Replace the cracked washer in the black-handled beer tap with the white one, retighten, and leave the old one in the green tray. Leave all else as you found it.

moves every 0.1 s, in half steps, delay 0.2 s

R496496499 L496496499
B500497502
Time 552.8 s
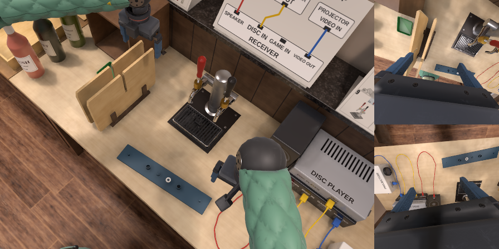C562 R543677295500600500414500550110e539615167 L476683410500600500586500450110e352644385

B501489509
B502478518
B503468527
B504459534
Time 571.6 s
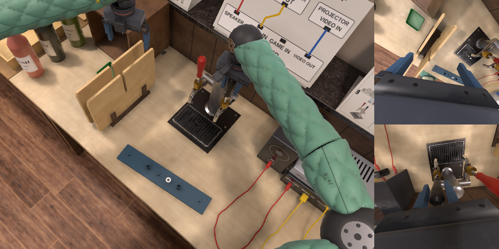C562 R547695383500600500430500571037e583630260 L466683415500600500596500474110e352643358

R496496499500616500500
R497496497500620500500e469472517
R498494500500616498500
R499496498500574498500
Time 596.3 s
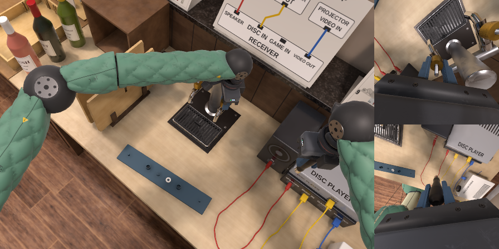C562 R587670311500600500599500490027e612661197 L548719383500600500475500597028e425650346

L496496499500384500500
L496496499500386500500
L496496499500386500500
L496496499500384502500e537492474
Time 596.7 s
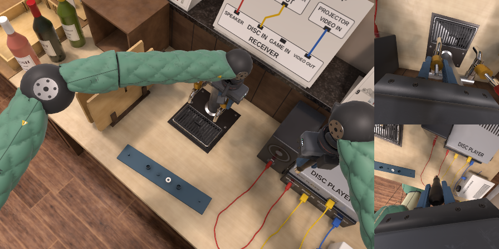C562 R587670311500600500599500490027e612662197 L548719383501600500413501549028e427645343

L496496499500386502500
L496496499500386500500
L496496499500388500500
L496496499500386502500
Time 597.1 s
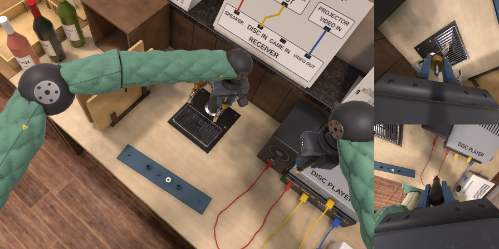C562 R587670311500600500599500490027e612661197 L548719383501600500405501470028e429639338

L496496499500386502500
L496496499500394502500e543500469
L496496499501432502500
L496496499501472502500
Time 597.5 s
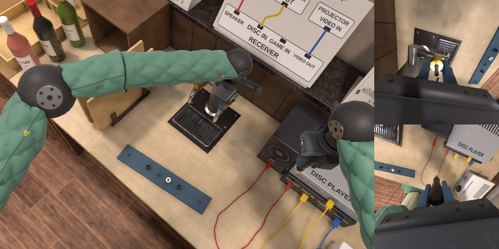C562 R587670311500600500599500490027e612661197 L548719383501600500454500411028e432634333

hold
hold
L496496499500500500511
hold
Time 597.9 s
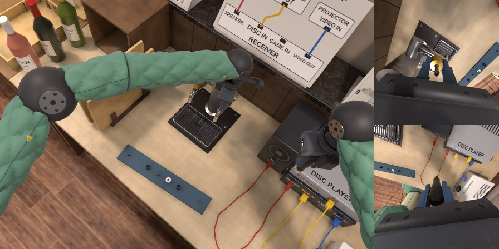C562 R587670311500600500599500490027e612661197 L548719383500600500465500406028e434633331

hold
hold
L497496497500508500500e516532510
L497498497500546500500e496564542
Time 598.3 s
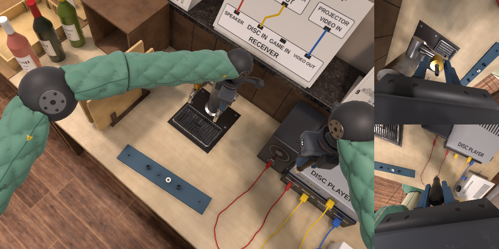C562 R587670311500600500599500490027e612661197 L547719383500600500465500406039e434633331

L496498499500586500500e487580554
L495500503500608500500
L498496500500612498500
L497496495500616500500
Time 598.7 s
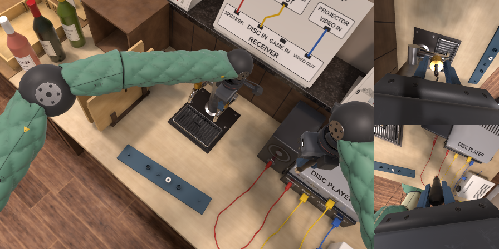C562 R587670312500600500599500490027e612661197 L547719383500600500425500434039e429641339

L497496495500614500500
L497498497500614500500
L496498499500614498500
L496498499500614500500
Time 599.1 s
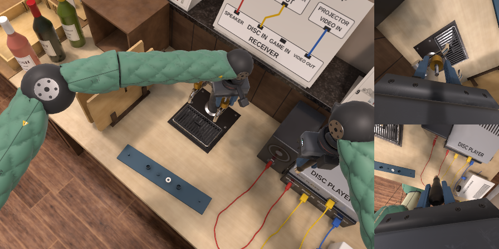C562 R587670311500600500599500490027e612662197 L548719383500600500400500499039e427646343

L496496499500614500500
L499496498500614500500e519540505
L497496497500614500500
L499496498500616500500
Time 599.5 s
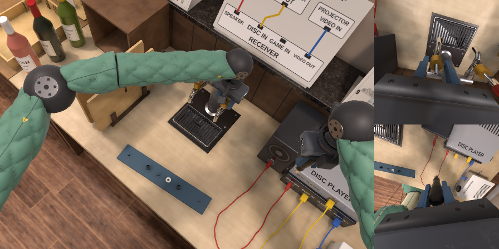C562 R587670311500600500599500490027e612661197 L547719383500600500437500578039e425652347

L497498497500614500500
L496498499500614500500
L496496499500612500500
L496496499498614500500e523532499
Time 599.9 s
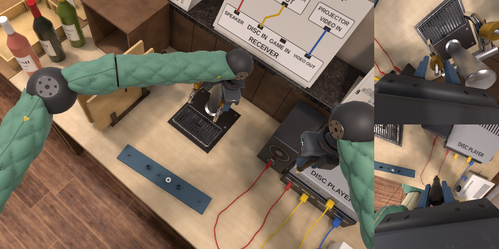C562 R587670311500600500599500490027e612662197 L548719383500600500503500600039e424656348

L497498497500614500500
L499496498500614500500
L497498497500614500500
L496498499500614500500
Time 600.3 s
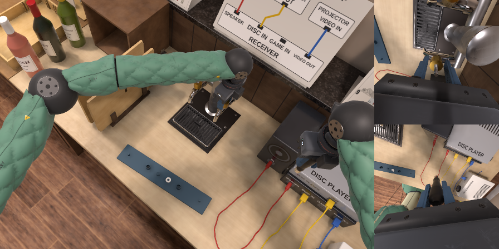C562 R587670311500600500599500490027e612662197 L548719383500600500581500559039e424661350

L496496499500616500500
L499496498500614500500
L497496497500614500500
L497498497500614500500
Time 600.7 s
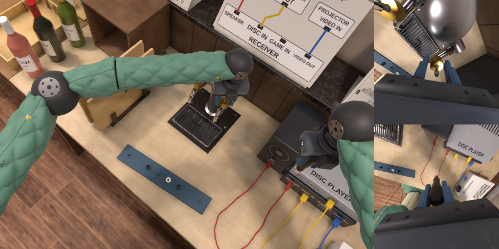C562 R587670311500600500599500490027e612661197 L547719383500600500599500483039e423665352

L496496499500608500500e522520493
L499498498500570500500
L499496498500528500500
hold
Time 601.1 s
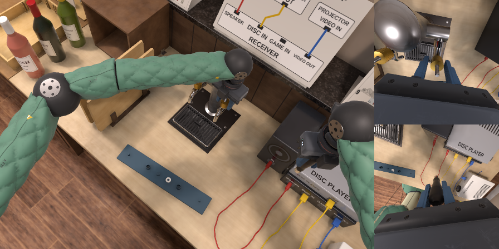C562 R587670311500600500599500490027e612662197 L547719383500600500565500424039e423667352

hold
L497496497500498500461
hold
hold
hold
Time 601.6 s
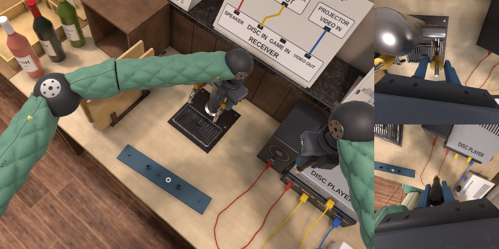C562 R587670311500600500599500490027e612662197 L548719383500600500564500423029e423667352

L496496499500492500500
L496496499500456500500
L496496499500414500500
L496496499500390500500
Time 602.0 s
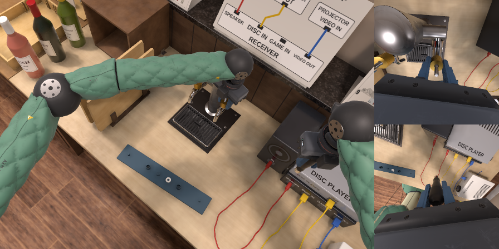C562 R587670311500600500599500490027e612662197 L548719383500600500572500431028e424666352

L496496499500388500500
L496496499500386500500
L496496499500388500500
L496496499502388500500e524492485
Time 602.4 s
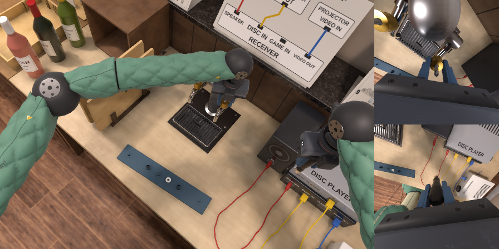C562 R587670311500600500599500490027e612662197 L548719383500600500600500492028e424665352

L496496499502386500500
L496496499500384500500
L496496499500386500500
L498496500500386500500
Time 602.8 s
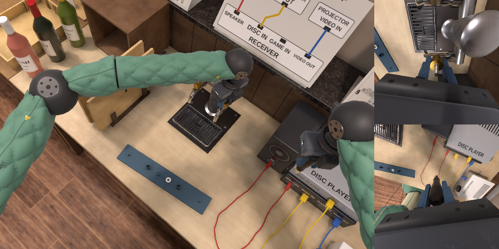C562 R587670311500600500599500490027e612661197 L547719383500600500575500566028e424661350

L498496500500388500500e527492484
L498496500500386500500
L498496500500384500500
L498496500500384500500
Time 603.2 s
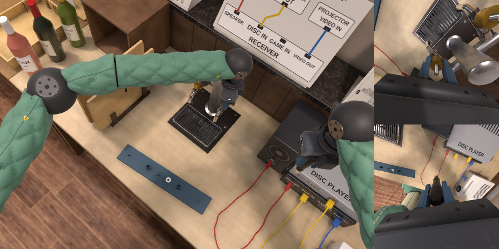C562 R587670311500600500599500490027e612661197 L547719383500600500495500600028e424656349

L498496500500386500500
L498496500500384500500
L498496500500386500500e530490479
L498496500500386500500
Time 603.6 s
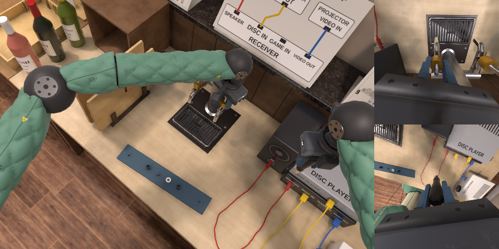C562 R587670311500600500599500490027e612661197 L547719383500600500431500572028e425653347

L498496500500386500500
L498496500500384500500
L496496499500388500500
L496496499500386502500
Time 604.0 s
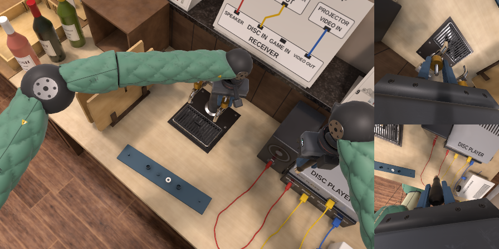C562 R587670311500600500599500490027e612661197 L548719383501600500400501500028e426647344

L496496499500386502500
L496496499500384502500e538492472
L496496499501392502500
L496496499501430502500
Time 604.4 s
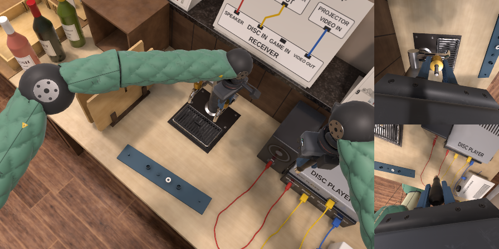C562 R587670311500600500599500490027e612661197 L548719383501600500438500422028e429641339

L496496499500472500500
hold
hold
L496496499500502500510
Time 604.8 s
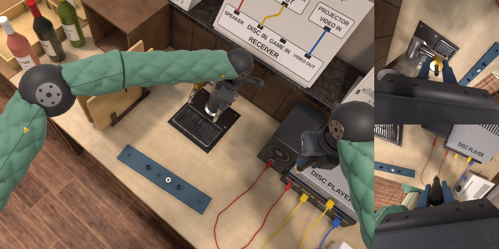C562 R587670311500600500599500490027e612661197 L548719383500600500466500406028e430638337

hold
hold
hold
L497496497500508500500
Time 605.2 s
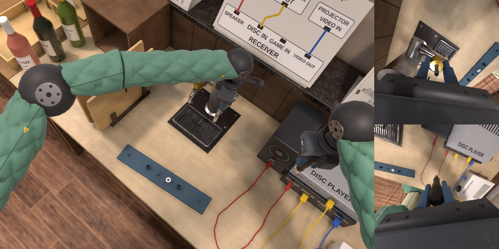C562 R587670311500600500599500490027e612661197 L547719383500600500465500406038e430638337

L497496497500544500500
L497498497500586500500
L496498499500608500500
L496498499500614500500
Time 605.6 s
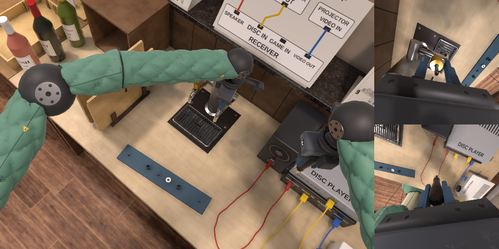C562 R587670311500600500599500490027e612661197 L547719383500600500447500415038e430639338

L496496499500614498500
L497496497500612498500
L496496499500612500500
L498496500500614500500e518544509
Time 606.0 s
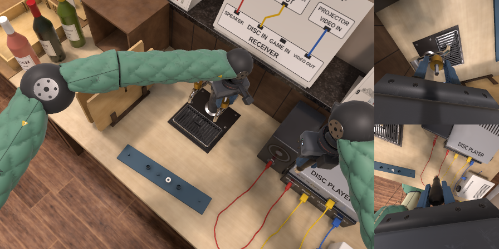C562 R587670311500600500599500490027e612661197 L547719383500600500402500479038e427645342

L499498498500616500500
L497496497500614500500
L497498497500612500500
L496498499500614500500
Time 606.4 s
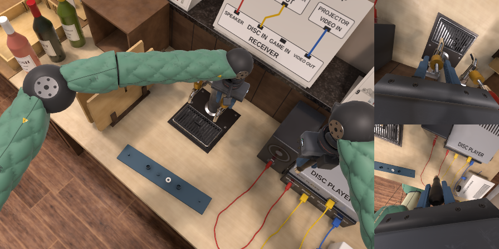C562 R587670311500600500599500490027e612661197 L548718383500600500417500555038e426650345

L496498499500614498500
L497498497500616500500e518536502
L497496497500614500500
L499496498500614500500
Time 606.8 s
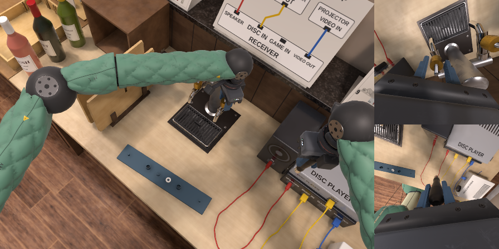C562 R587670311500600500599500490027e612661197 L547719383500600500483500599038e424655348

L496496499498612500500
L496496499500612500500
L496496499500612500500
L497498497500614500500
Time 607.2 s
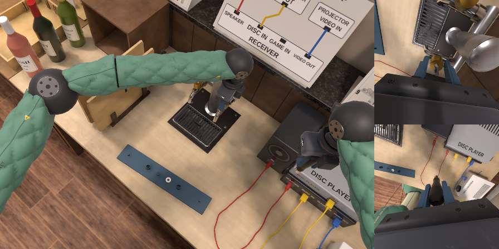C562 R587670311500600500599500490027e612661197 L547718383500600500567500575038e424660350

L497498497500616500500e524528496
L499496498500614500500
L499496498500614500500
L497496497500612500500
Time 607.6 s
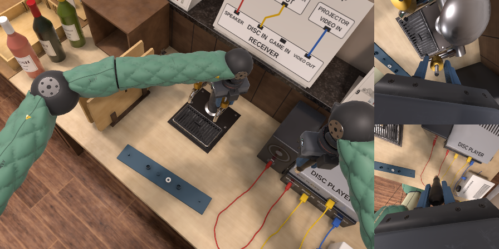C562 R587670311500600500599500490027e612662197 L547719383500600500600500503038e423664351

L496498499500614500500
L496496499500606500500
L497496497500572500500
hold
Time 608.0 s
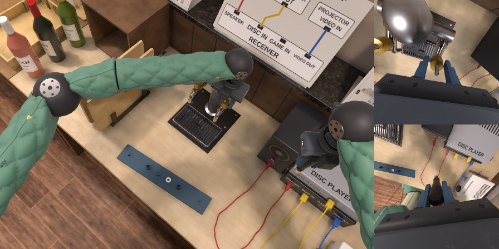C562 R587670311500600500599500490027e612662197 L547719383500600500573500432038e423667352

L499498498500504500500
L498498500
hold
L496496499500500500462
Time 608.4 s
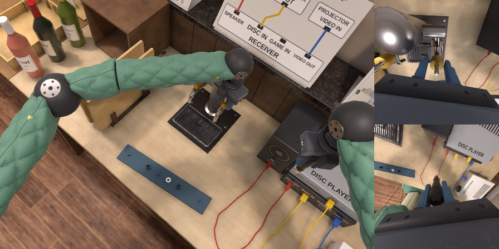C562 R587670311500600500599500490027e612662197 L548719383500600500564500423038e424668352

hold
hold
hold
L496496499500492500500
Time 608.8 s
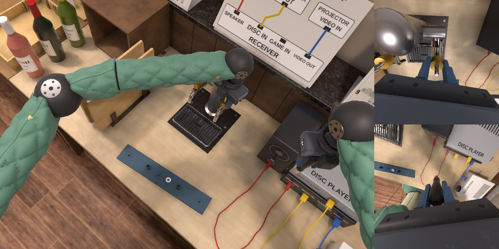C562 R587670311500600500599500490027e612662197 L548719383500600500563500423028e424668352

L496496499500454500500e521502489
L496496499500414500500
L497496497500390500500
L497496497500384500500
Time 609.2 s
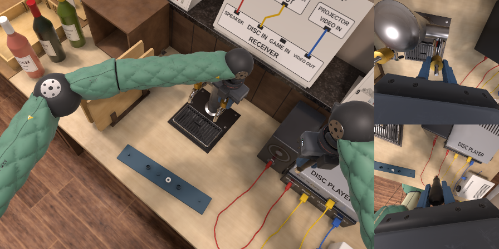C562 R587670311500600500599500490027e612661197 L548719383500600500583500444027e424666352

L497496497500388500500
L497496497500388500500
L497496497500386500500e526492486
L497496497500386500500
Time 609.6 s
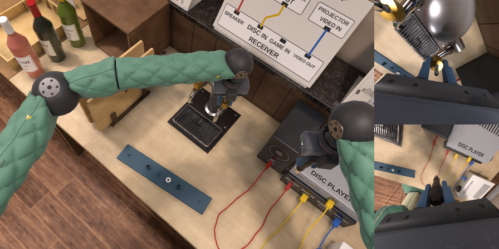C562 R587670311500600500599500490027e612661197 L547719383500600499598500522027e423664351

L497496497502384500500
L496496499500388500500
L496496499500388500500
L496496499500388500500
